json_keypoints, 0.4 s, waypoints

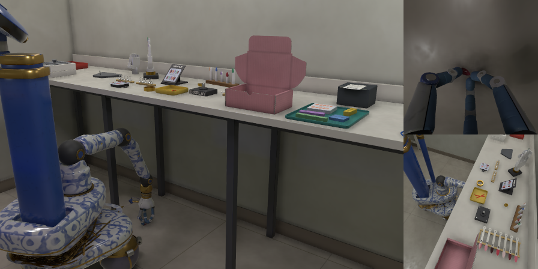R 510 -131 19, -7 2 -100, 92 -39 -7, 13, tips 0 -27 147, 7 4 147, -7 3 147. Base. Camera -1297 -922 1153, 92 24 -30, 24 -97 -1
{"arm": {"points": [518.0, -133.8, 139.1, 494.9, -124.7, 20.6, 524.9, -137.6, 18.2], "thumb": [0.0, -26.7, 147.2], "index": [7.3, 4.1, 146.8], "middle": [-7.4, 3.1, 146.6]}, "base": [0.0, 0.0, 0.000]}

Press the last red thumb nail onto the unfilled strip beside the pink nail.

{"arm": {"points": [518.1, -133.8, 136.6, 495.5, -125.0, 18.0, 524.4, -137.4, 15.8], "thumb": [0.0, -26.6, 147.2], "index": [6.8, 3.9, 146.9], "middle": [-6.3, 2.5, 146.1]}}
